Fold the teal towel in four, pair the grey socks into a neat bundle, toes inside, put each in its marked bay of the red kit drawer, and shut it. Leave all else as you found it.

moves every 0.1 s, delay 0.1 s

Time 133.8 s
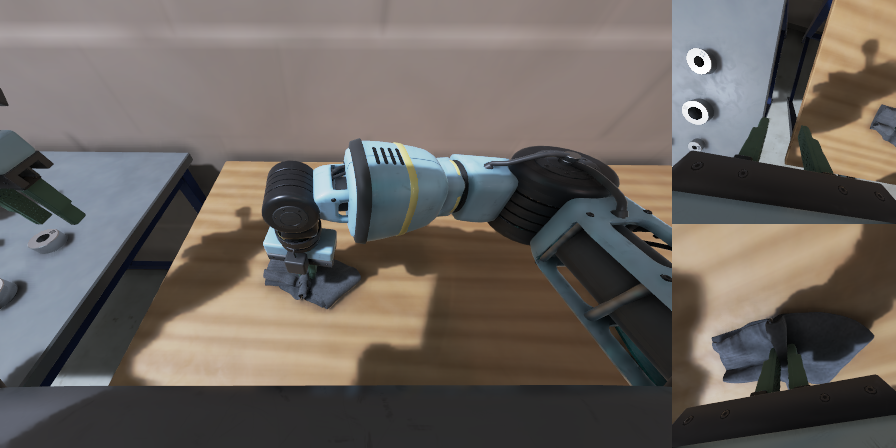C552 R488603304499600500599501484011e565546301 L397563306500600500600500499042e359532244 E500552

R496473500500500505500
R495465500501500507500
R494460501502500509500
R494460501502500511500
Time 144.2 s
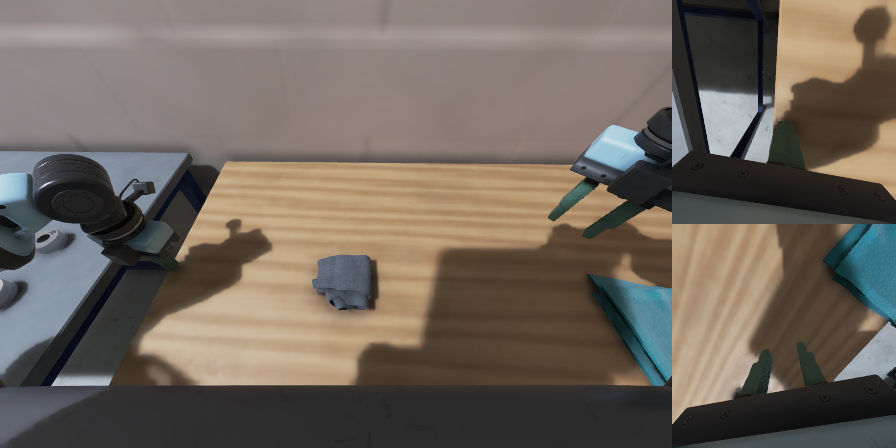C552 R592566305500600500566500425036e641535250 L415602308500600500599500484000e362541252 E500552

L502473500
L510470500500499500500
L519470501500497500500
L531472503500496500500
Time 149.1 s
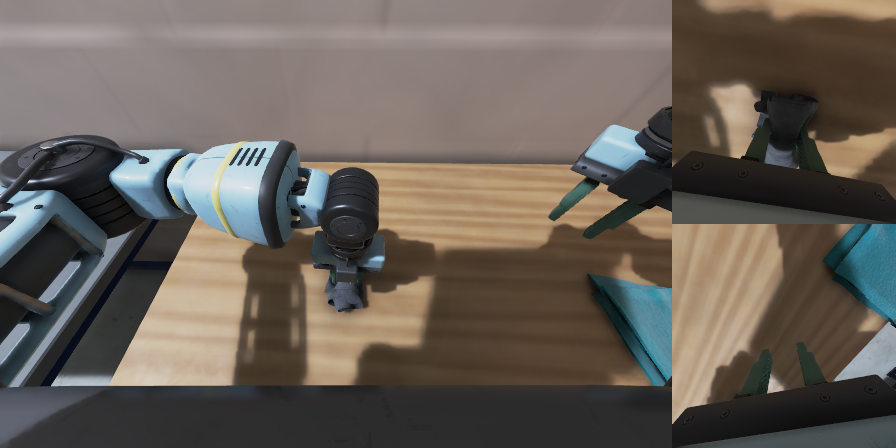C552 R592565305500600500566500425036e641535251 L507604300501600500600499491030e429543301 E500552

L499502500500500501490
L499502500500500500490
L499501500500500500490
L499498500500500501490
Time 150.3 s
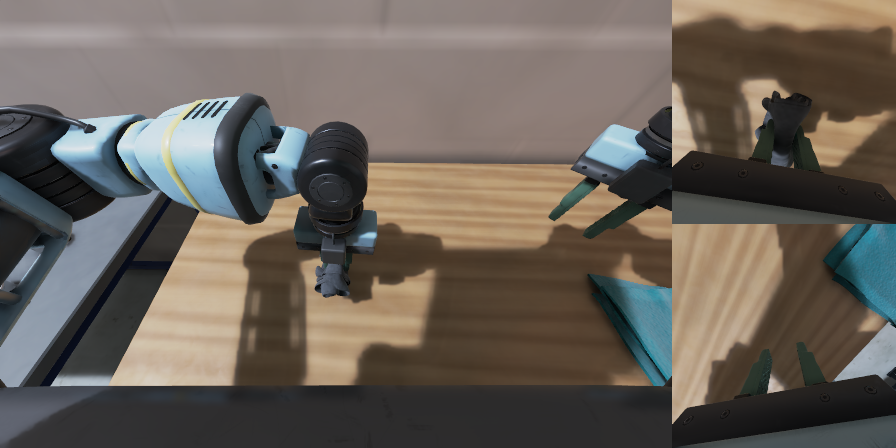C552 R592565305499600500566501425036e641535250 L498588302500600500600500492023e418533299 E500552

R500500500 L455483509500498501500
L455484509500498500500e460491483
L455483509500498500500e458491480
L454483509500498501500e462494479
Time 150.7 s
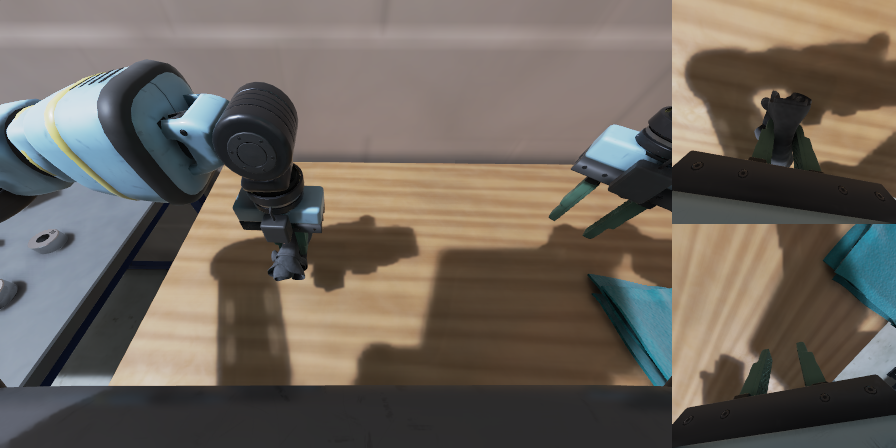C552 R592565305499600500566501425036e641535250 L478580306501600501600499495023e400530292 E500552

L454484509499498501500e465496478
L458484508500498500500e467496477
L461486508500497500500e473495479
L472490506
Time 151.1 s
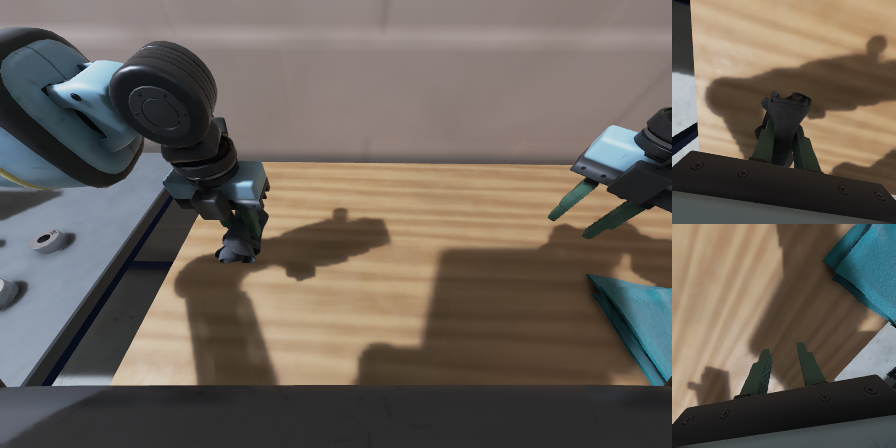C552 R592566305500600500566500425036e642535250 L459573309501600500600499498023e385528282 E500552

L483494504
L492497502
hold
hold
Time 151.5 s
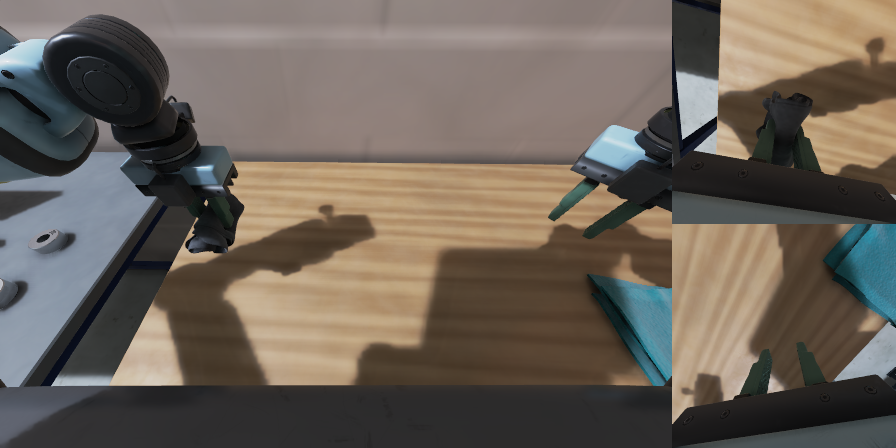C552 R592565305500600500566500425036e641535250 L452571311500600500600500499023e382528280 E500552

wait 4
B499499500
B498498500
B497496500
B496495500
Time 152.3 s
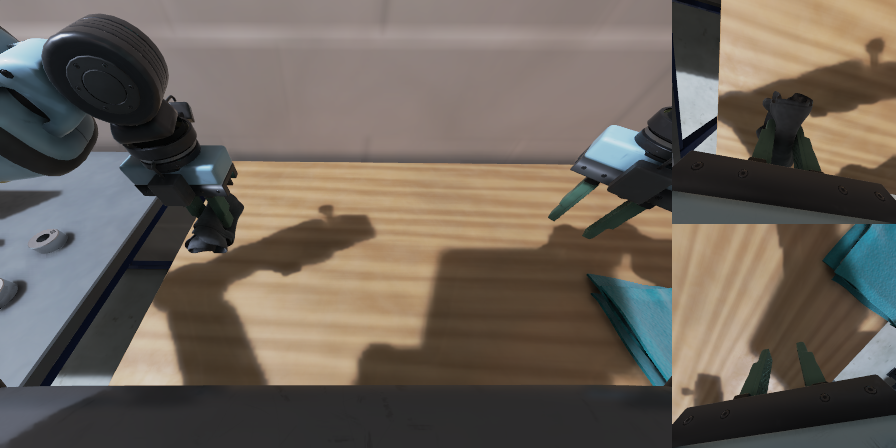C552 R592565305500600500566500425036e642535250 L452571311500600500600500499023e383528279 E500552

B495495500
B494494500
B493493500
B493493500
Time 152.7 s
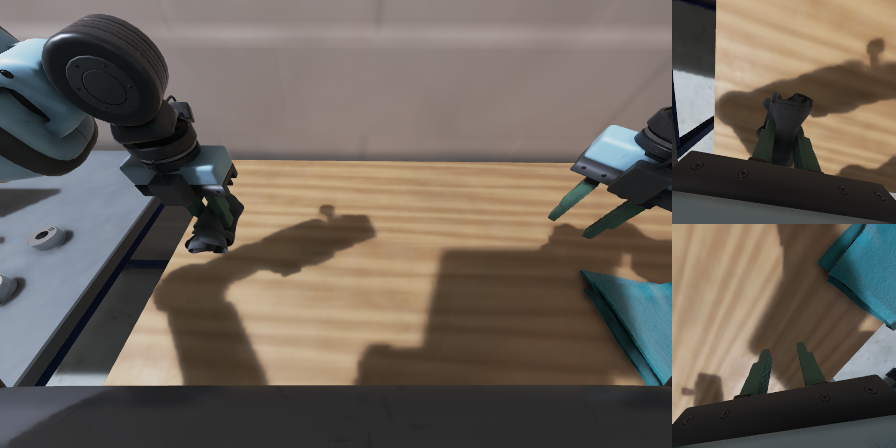C552 R592565305500600500566500425036e642535250 L453571311500600500600500499023e383528280 E500552

B493493500
B493493500
B493493500
B493493500
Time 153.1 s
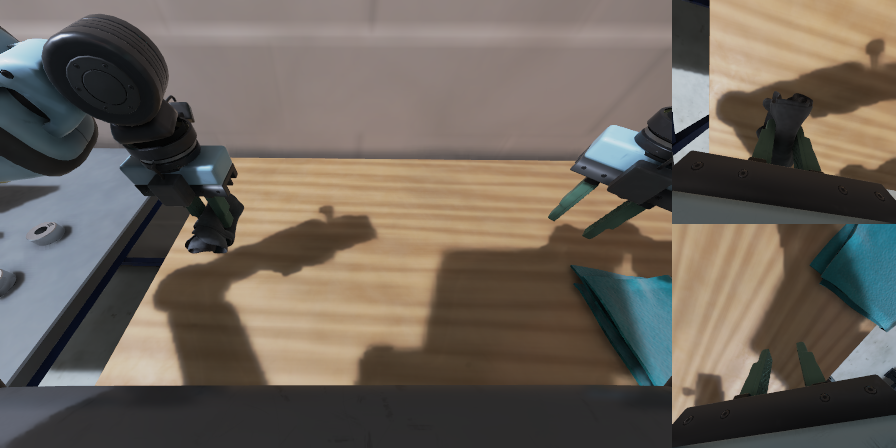C552 R592565305500600500566500425036e642535250 L452571311500600500600500499023e383528279 E500552

B494493500
B494494500
B495495500
B496496500
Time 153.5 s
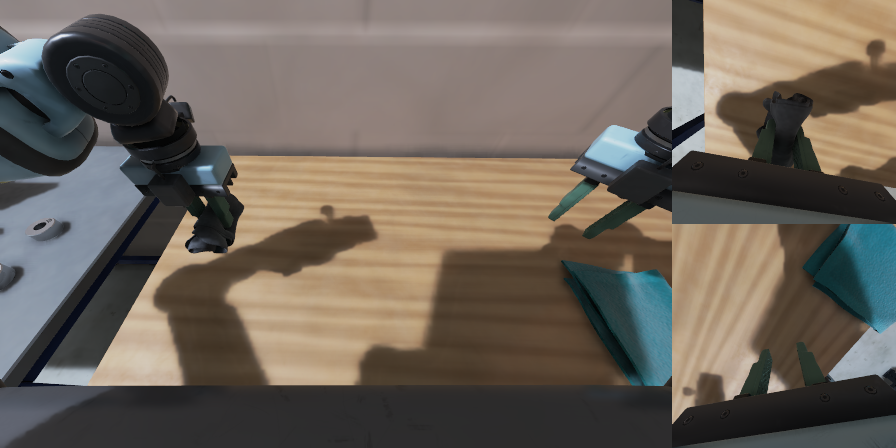C552 R592566305500600500566500425036e642535250 L452571311500600500600500499023e383528279 E500552

B497497500
hold
hold
B500499500
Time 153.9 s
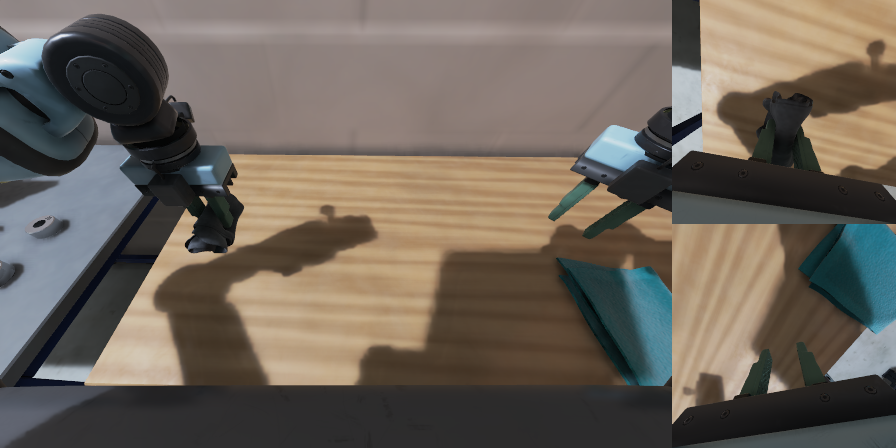C551 R592566305500600500566501425036e641535251 L452571311500600500600500499023e382528280 E500552

B499498500
B497497500
B496496500
B495495500
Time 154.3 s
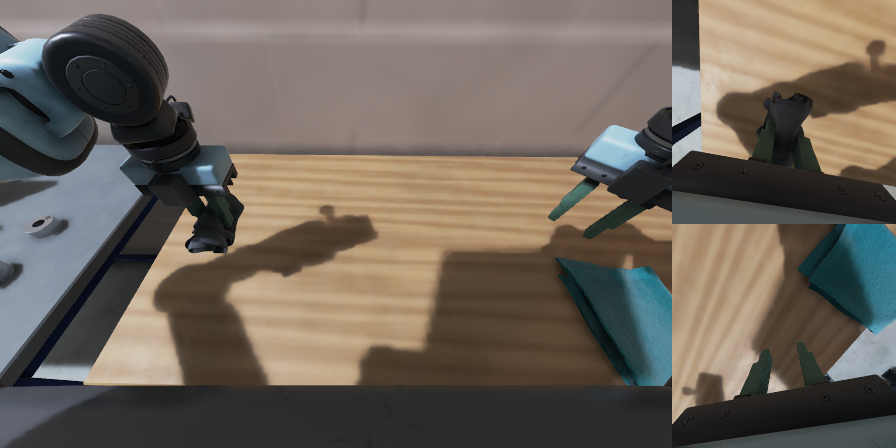C552 R592566305500600500566500425036e642535250 L452571311500600500600500499023e383528279 E500552

B494495500
B494494500
B494493500
B493492500
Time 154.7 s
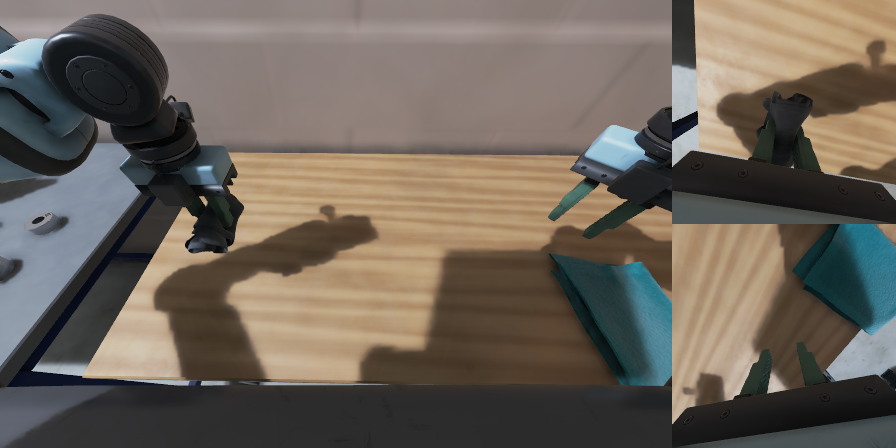C552 R592565305500600500566500425036e642535250 L452571311500600500600500499023e383528279 E500552

B493492500
B493493500
B493493500
B493494500
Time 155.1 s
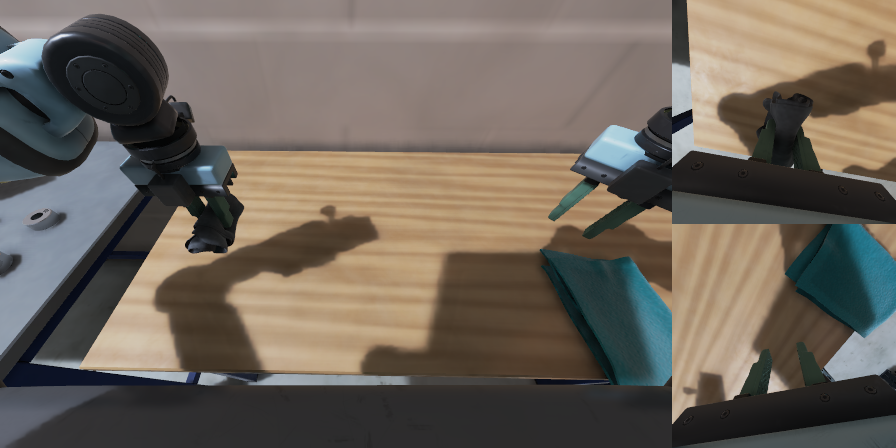C552 R592566305500600500566500425036e642535250 L452571311500600500600500499023e383528279 E500552

B494494500
B495495500
B496495500
B497496500
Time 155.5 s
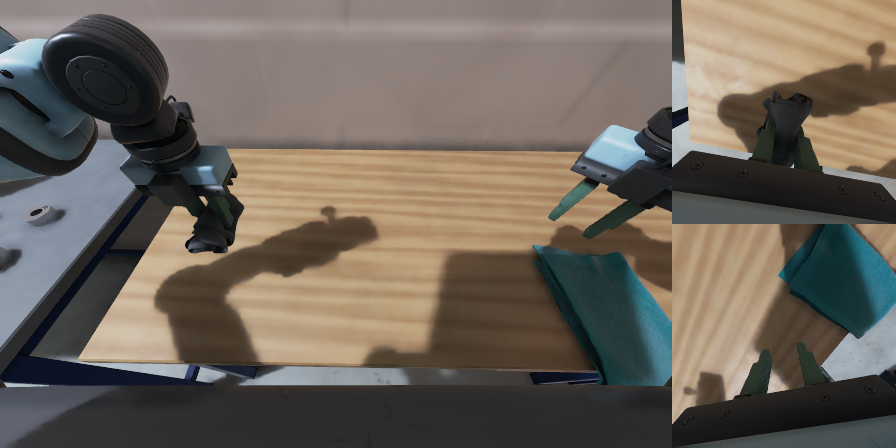C552 R592566305500600500566501425036e642535250 L452571311500600500600500499023e383528280 E500552

B497497500
hold
hold
B499499500
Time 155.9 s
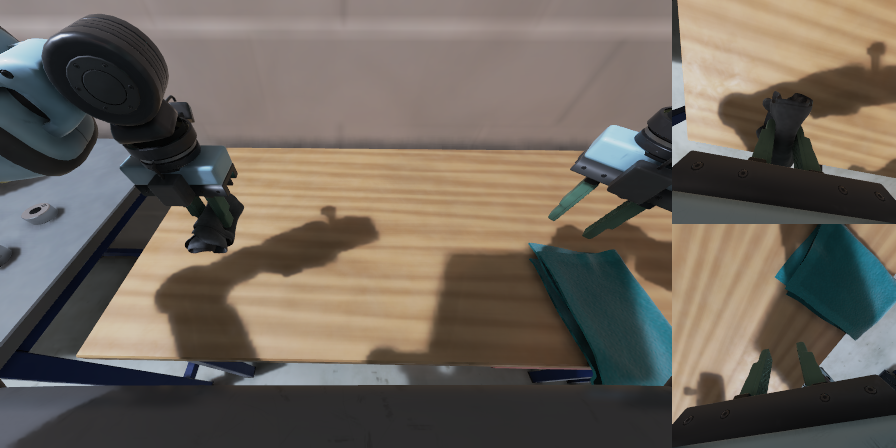C551 R592565305500600500566501425036e641535251 L452571311500600500600500499023e383528280 E500552

B498498500
B497497500
B496496500
B495495500
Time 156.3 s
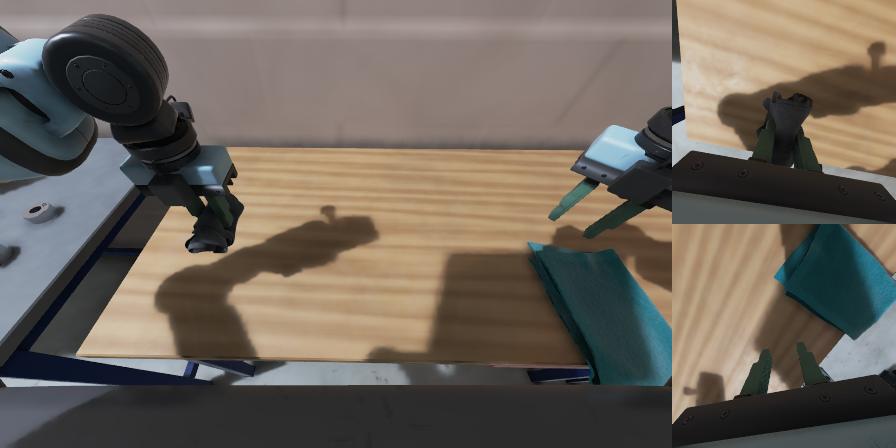C552 R592566305500600500566500425036e642535250 L452571311500600500600500499023e383528279 E500552

B494494500
B493493500
B493492500
B493493500
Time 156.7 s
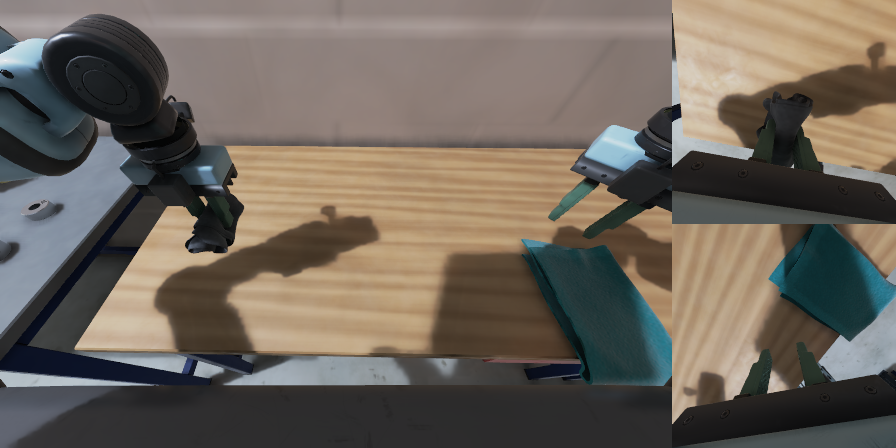C552 R592565305500600500566500425036e642535250 L452571311500600500600500499023e383528279 E500552

B493493500
B493493500
B494493500
B494493500
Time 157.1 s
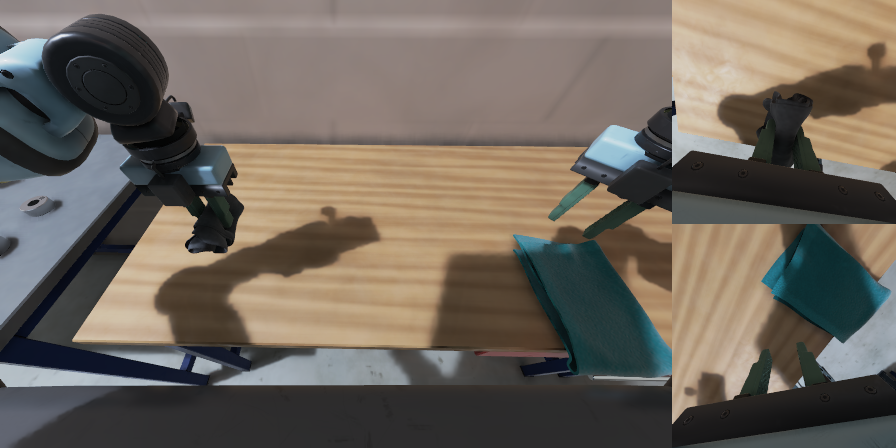C552 R592565305500600500566500425036e642535250 L452571311500600500600500499023e383528279 E500552

B494494500
B495495500
B496496500
B497497500
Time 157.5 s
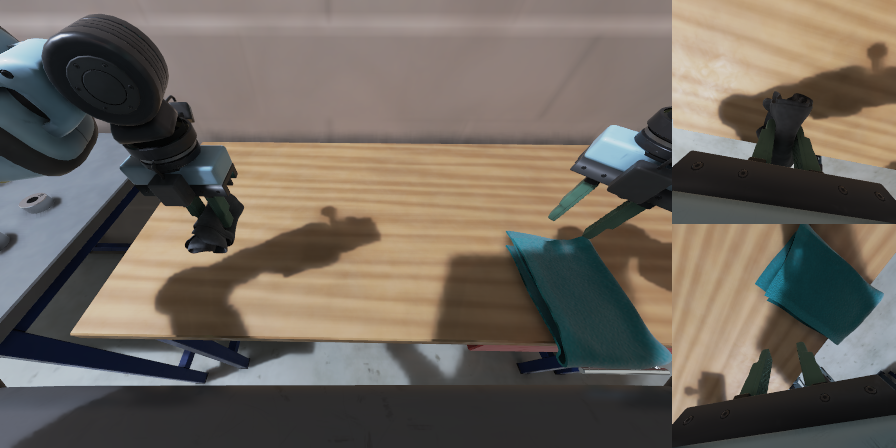C551 R592565305500600500566501425036e642535250 L452571311500600500600500499023e383528280 E500552

hold
hold
B500499500
B498498500
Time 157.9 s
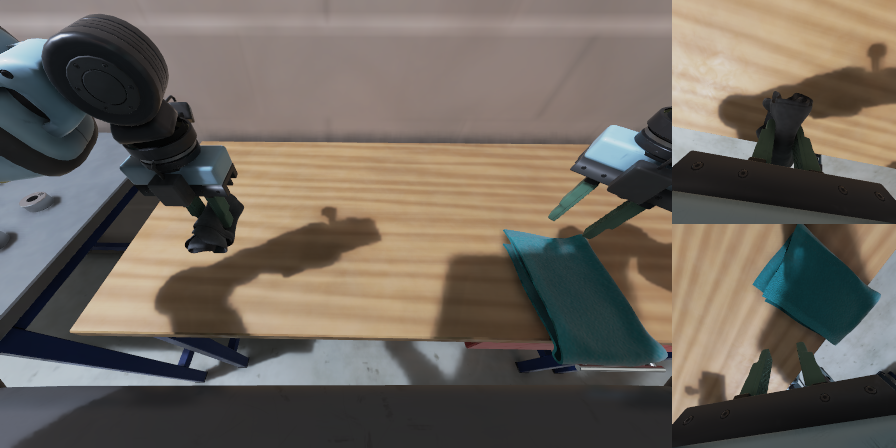C552 R592565305500600500566500425036e642535250 L452571311500600500600500499023e383528280 E500552

B497497500
L501499499 B496496500
B495495500
B495495500
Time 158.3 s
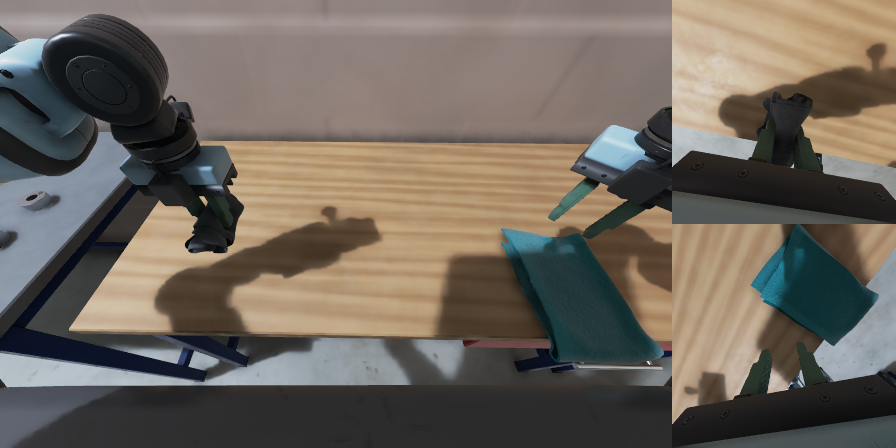C552 R592565305500600500566500425036e642535250 L453571311500600500600500499023e383528280 E500552

B494494500
B493493500
B493492500
B493493499
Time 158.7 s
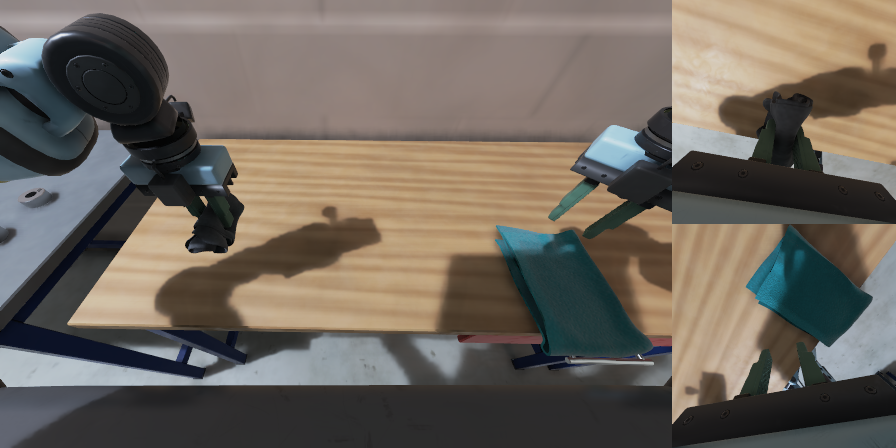C552 R592565305500600500566500425036e642535250 L453571311500600500600500499023e383528279 E500552

B493493500
B493493500
B494493500
B494494500
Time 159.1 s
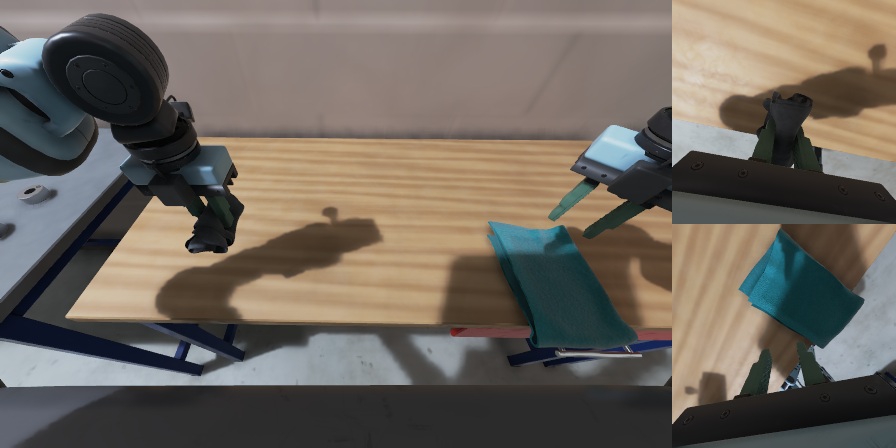C552 R592565305500600500566500425036e642535250 L453571311500600500600500499023e383528280 E500552

B495495500
B496496500
B497496500
B497497500
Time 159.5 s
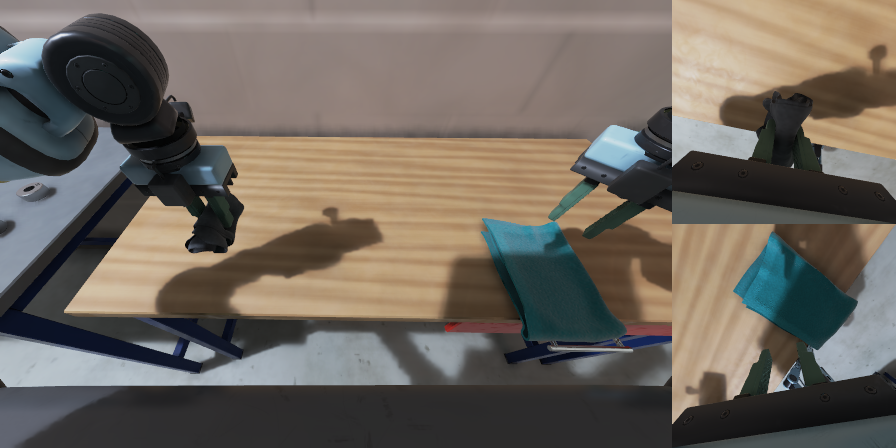C552 R592565305500600500566500425036e642535250 L453571311500600500600500499023e383528280 E500552

hold
hold
B499499500
B498498500
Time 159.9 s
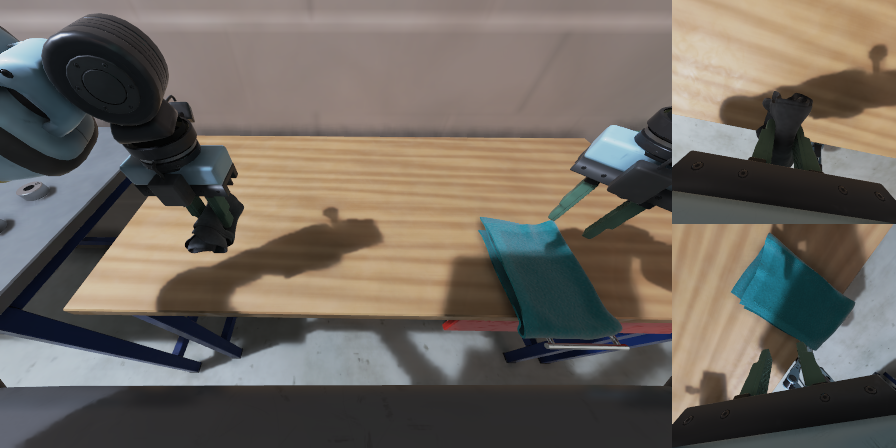C552 R592565305500600500566500425036e642535250 L453571311500600500600500499023e383528280 E500552

B497496500
B496495500
B495495500
B494494500
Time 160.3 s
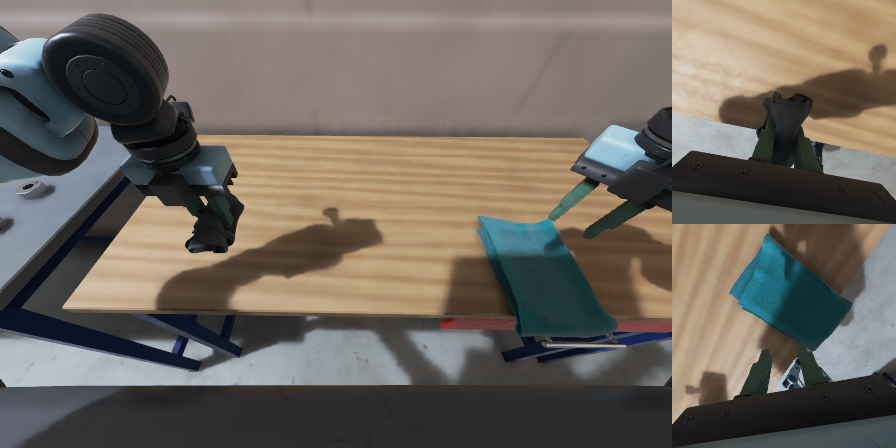C552 R592566305500600500566500425036e642535250 L453571311500600500600500499023e383528279 E500552

B493493500
B493493500
B493493500
B493493500
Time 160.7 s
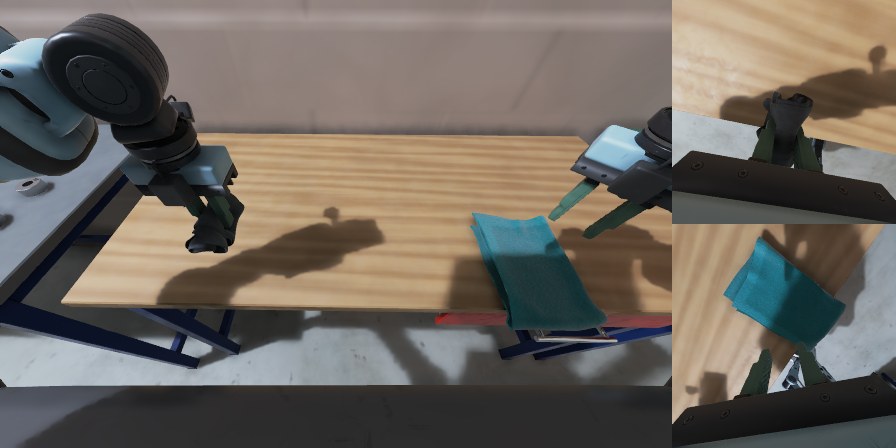C552 R592566305500600500566500425036e641535251 L452571311500600500600500499023e383528280 E500552

B493493500
B493493500
B494493500
B495494500
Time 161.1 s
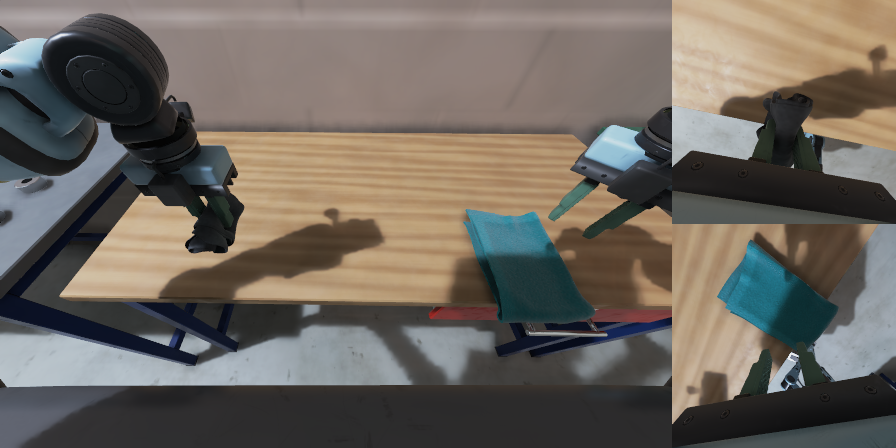C552 R592565305500600500566500425036e642535250 L453571311500600500600500499023e383528280 E500552

B495495500
B496496500
B497497500
hold
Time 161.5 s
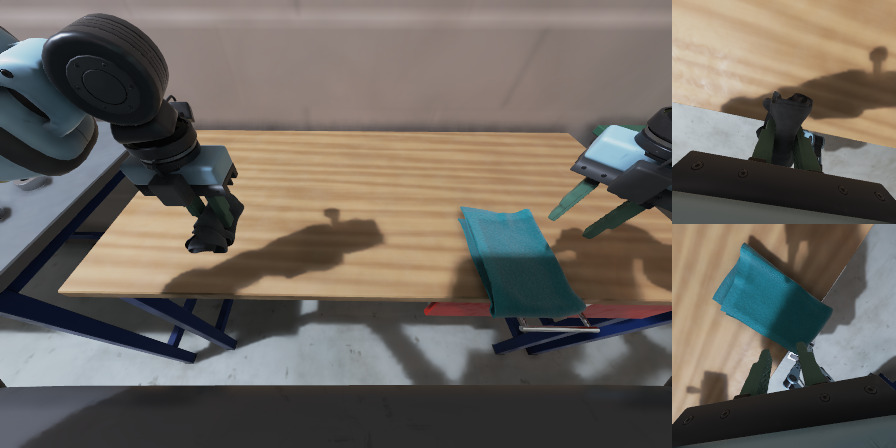C551 R592565305500600500566501425036e642535250 L453571311500600500600500499023e383528280 E500552

hold
B499499500
B498498500
B497497500
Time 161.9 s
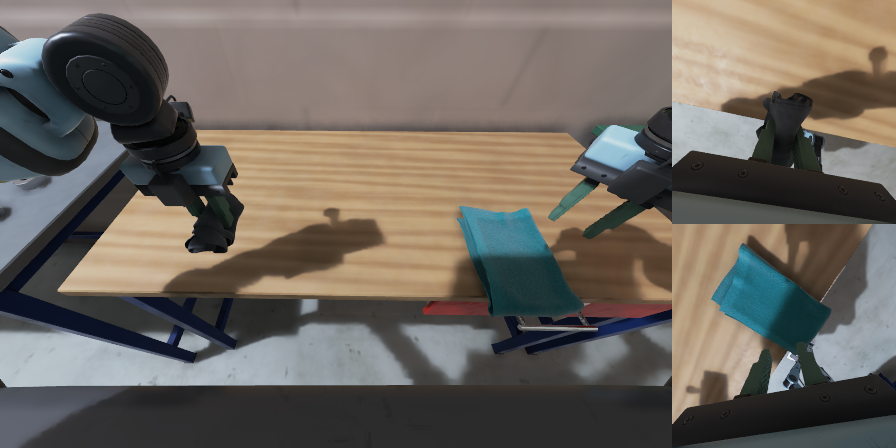C552 R592565305500600500566500425036e642535250 L453571311500600500600500499023e383528279 E500552

B496496500
B495495500
B495494500
B494494500
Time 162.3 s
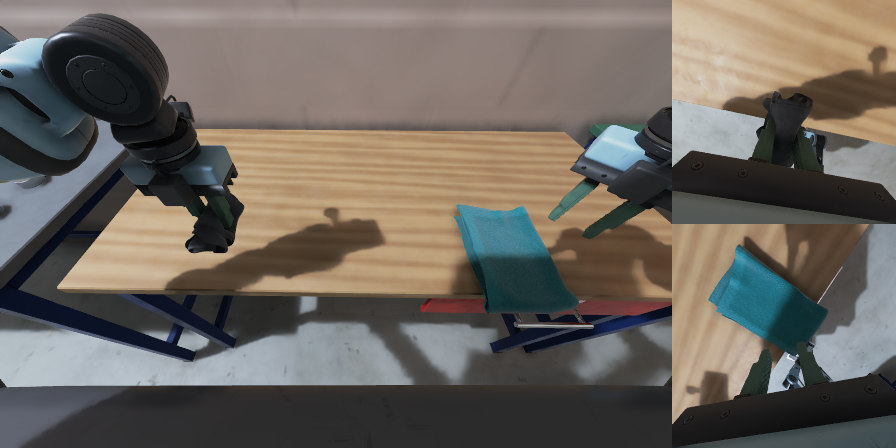C552 R592565305500600500566500425036e642535250 L453571311500600500600500499023e383528279 E500552

B493493500
B493493500
B493493500
B493493500
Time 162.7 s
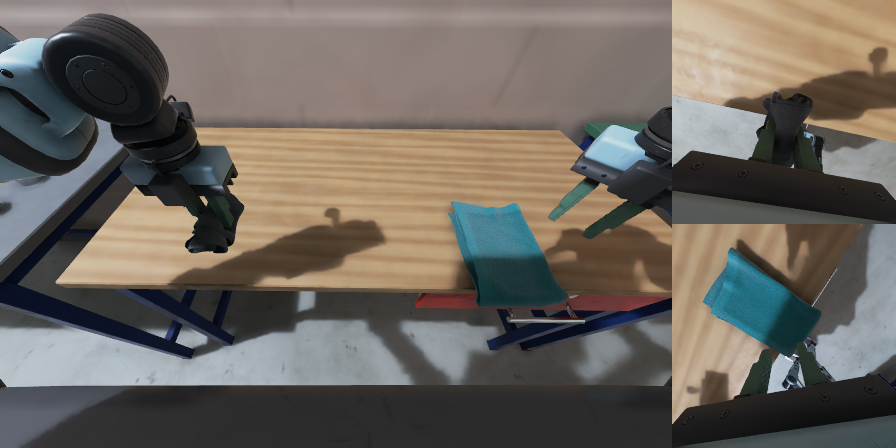C551 R592565305500600500566501425036e642535250 L453571311500600500600500499023e383528279 E500552

B493493500
B494493500
B494494500
B495494500
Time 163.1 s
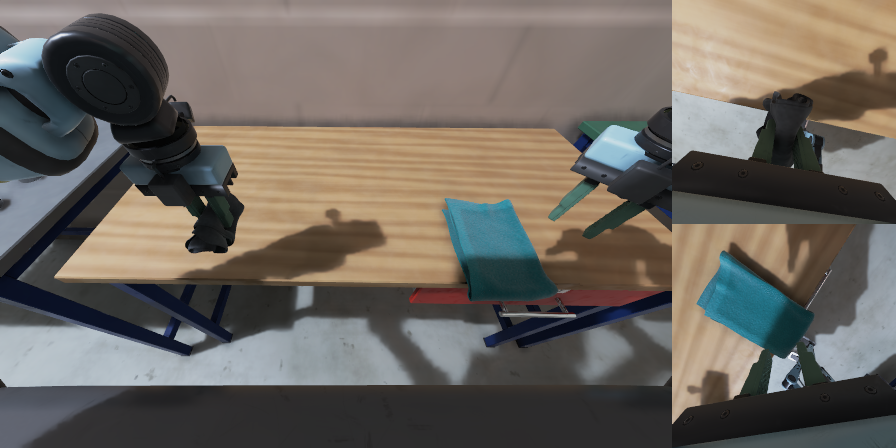C552 R592566305500600500566500425036e641535250 L452571311500600500600500499023e382528280 E500552

B496495500
B497496500
B497498500
hold
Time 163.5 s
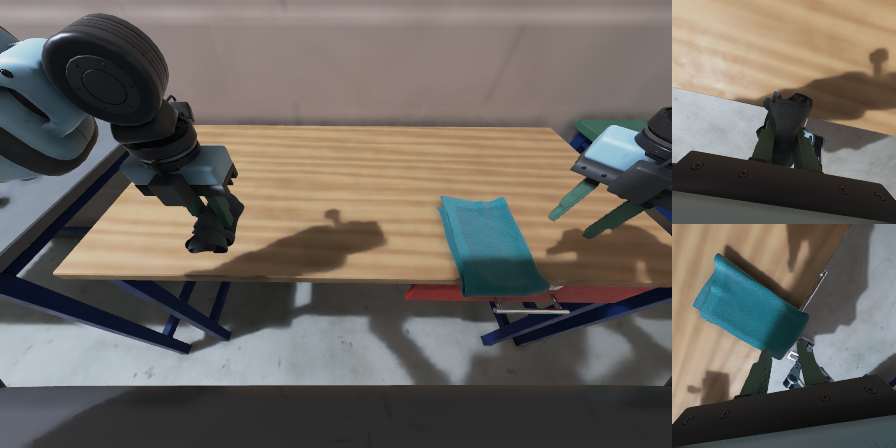C552 R592566305499600500566500425036e641535250 L452571311500600500600500499023e382528280 E500552

hold
B499499500
B498497500
B497496500
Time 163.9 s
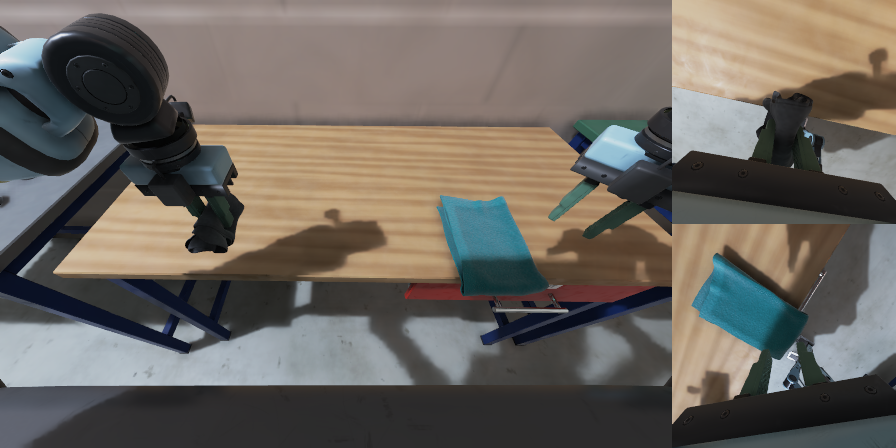C552 R592565305500600500566500425036e642535250 L453571311500600500600500499023e383528279 E500552

B496496500
B495495500
B494494500
B493493500
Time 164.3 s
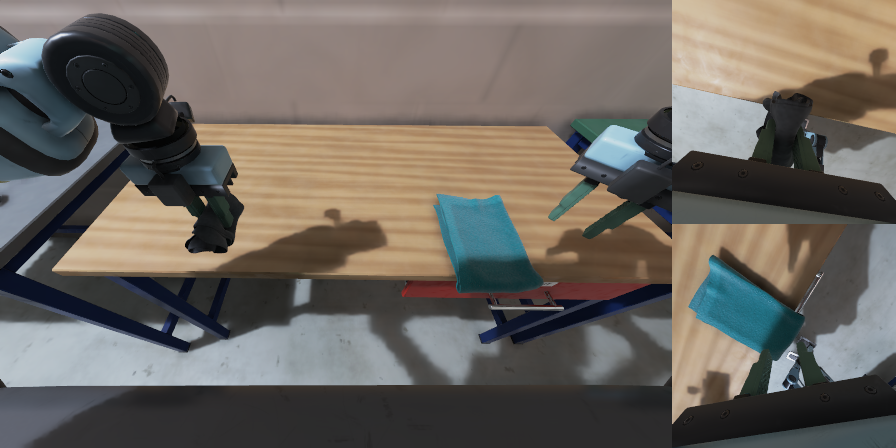C552 R592565305500600500566500425036e642535250 L453571311500600500600500499023e383528279 E500552

B493493500
B493493500
B493493500
B493493500
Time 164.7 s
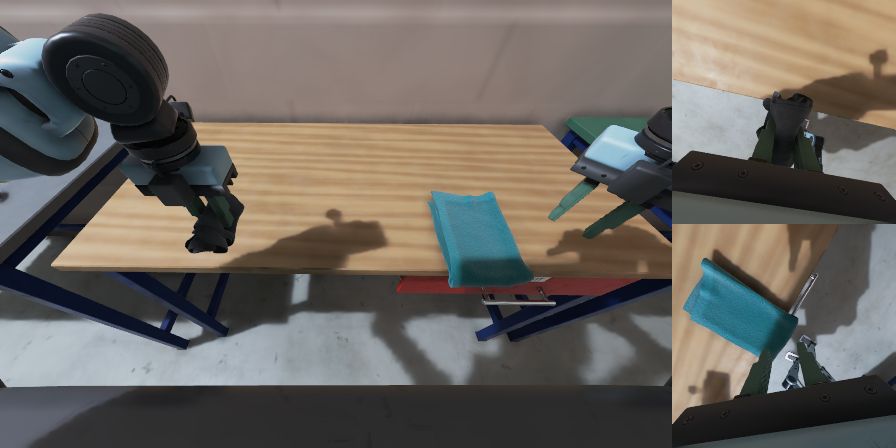C552 R592565305500600500566500425036e642535250 L453571311500600500600500499023e383528280 E500552

B494493500
B494493500
B494494500
B495495500
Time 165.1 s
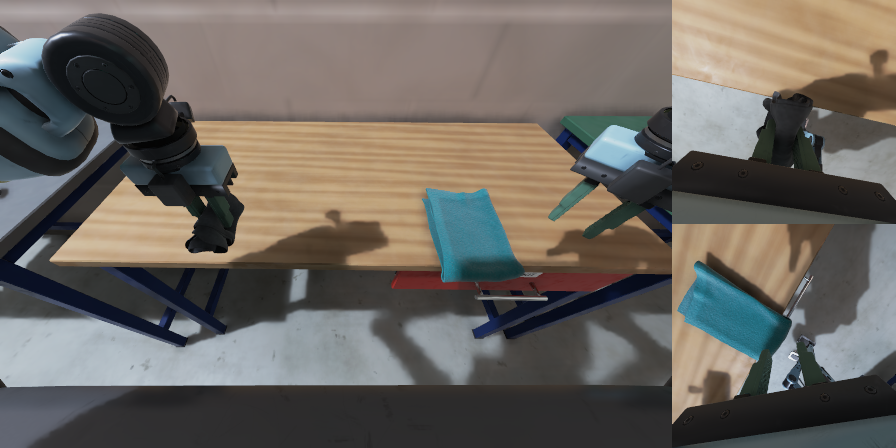C552 R592566305500600500566500425036e642535250 L453571311500600500600500499023e383528279 E500552

B496496500
B497497500
hold
hold
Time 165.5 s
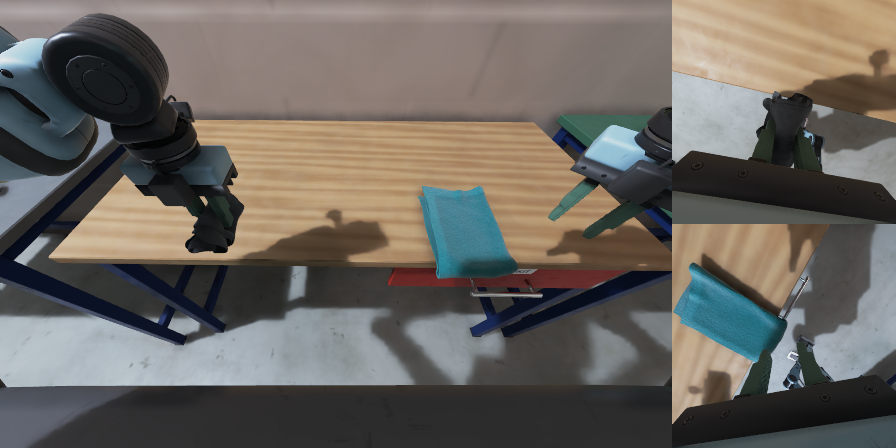C552 R592566305500600500566501425036e641535250 L453571311500600500600500499023e383528280 E500552

B499499500
B498498500
B497497500
B497496499
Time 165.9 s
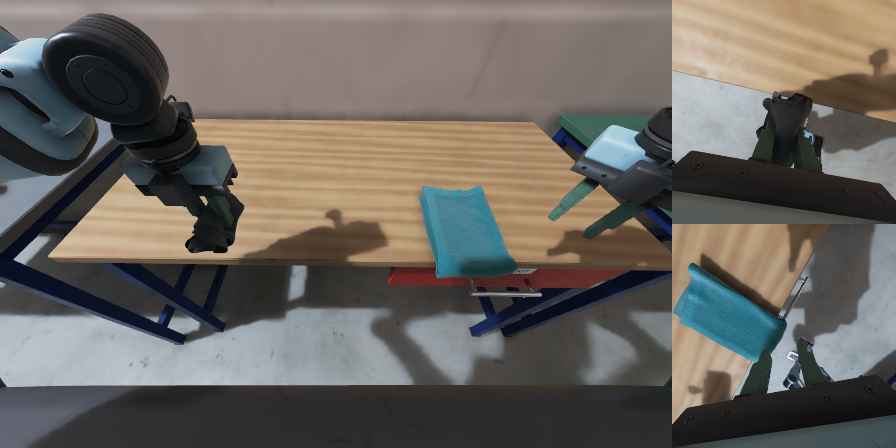C552 R592566305500600500566500425036e641535250 L453571311500600500600500499023e383528280 E500552

B496495500
B494494500
B493494500
B493493500
